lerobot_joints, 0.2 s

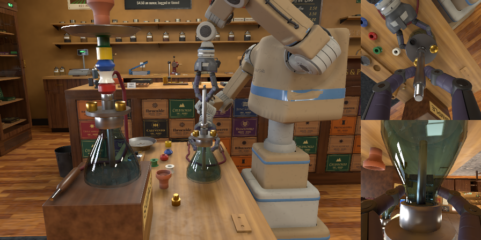R joints 31 23 -56 105 -41 -18 -51, 328 62 120, 15 87 -47, -99 17 0, 50, tips 0 -32 145, 0 34 146. L joints 133 5 -105 106 -66 35 153, 327 69 318, 2 -2 -100, -76 65 -3, 8, tips 0 12 145, 0 -13 146. Torso joints 438. Base. Camera 444 1052 462, -3 -97 -22, -100 3 -1
{"right_j1.pos": 30.5, "right_j2.pos": 22.9, "right_j3.pos": -56.4, "right_j4.pos": 104.8, "right_j5.pos": -40.6, "right_j6.pos": -17.6, "right_j7.pos": -50.7, "right_grip.pos": 40, "right_thumb_x.pos": 0.0, "right_thumb_y.pos": -32.4, "right_thumb_z.pos": 145.3, "right_index_x.pos": 0.0, "right_index_y.pos": 34.1, "right_index_z.pos": 146.3, "left_j1.pos": 133.2, "left_j2.pos": 4.9, "left_j3.pos": -104.7, "left_j4.pos": 106.1, "left_j5.pos": -66.3, "left_j6.pos": 34.7, "left_j7.pos": 153.0, "left_grip.pos": 6, "left_thumb_x.pos": 0.0, "left_thumb_y.pos": 11.7, "left_thumb_z.pos": 144.7, "left_index_x.pos": 0.0, "left_index_y.pos": -13.0, "left_index_z.pos": 145.5, "t1.pos": 437.6, "forward.pos": 0.0, "left.pos": 0.0, "turn_left.pos": 0.0}

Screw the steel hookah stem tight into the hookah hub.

{"right_j1.pos": 30.3, "right_j2.pos": 22.9, "right_j3.pos": -56.6, "right_j4.pos": 104.7, "right_j5.pos": -40.4, "right_j6.pos": -18.0, "right_j7.pos": -51.0, "right_grip.pos": 27, "right_thumb_x.pos": 0.0, "right_thumb_y.pos": 0.7, "right_thumb_z.pos": 133.3, "right_index_x.pos": 0.0, "right_index_y.pos": -14.5, "right_index_z.pos": 124.3, "left_j1.pos": 133.7, "left_j2.pos": 5.0, "left_j3.pos": -105.5, "left_j4.pos": 106.3, "left_j5.pos": -65.1, "left_j6.pos": 35.1, "left_j7.pos": 143.1, "left_grip.pos": 0, "left_thumb_x.pos": 0.0, "left_thumb_y.pos": -19.4, "left_thumb_z.pos": 125.7, "left_index_x.pos": 0.0, "left_index_y.pos": 33.9, "left_index_z.pos": 106.7, "t1.pos": 437.3, "forward.pos": 0.1, "left.pos": 0.0, "turn_left.pos": 0.0}
